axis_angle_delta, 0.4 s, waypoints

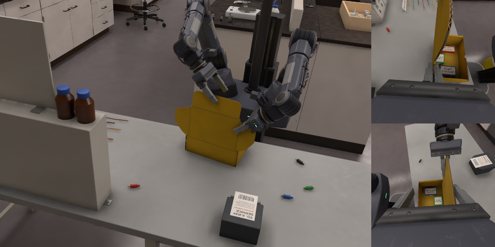R 522 -7 274, 0 71 -71, 100 -1 0, 100. L 577 98 176, -1 -71 -71, -100 1 0, 2. Base. Camera 1692 367 893, -78 -34 -53, -43 90 5

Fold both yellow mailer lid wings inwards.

right position: -3.5 0.0 -1.9; rotation: 0.14 0.46 0.88 0.1; gripper: 10.0
left position: 0.1 0.0 -0.1; rotation: 0.17 0.02 0.99 0.3; gripper: 0.0
base: 0.0 0.0 0.0
